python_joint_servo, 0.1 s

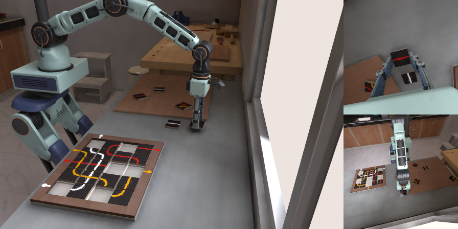R joints 8 62 2 58 -2 60 0, 677 -80 38, 0 0 -100, -10 -99 0, 54. Torso joints 355. Base. Camera 761 -1087 573, -17 88 -45, 98 19 2
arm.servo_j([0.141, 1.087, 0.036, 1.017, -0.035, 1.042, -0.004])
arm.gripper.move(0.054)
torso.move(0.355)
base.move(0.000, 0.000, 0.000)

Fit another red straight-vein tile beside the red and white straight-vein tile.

arm.servo_j([0.159, 1.025, 0.017, 1.072, -0.014, 1.049, 0.056])
arm.gripper.move(0.047)
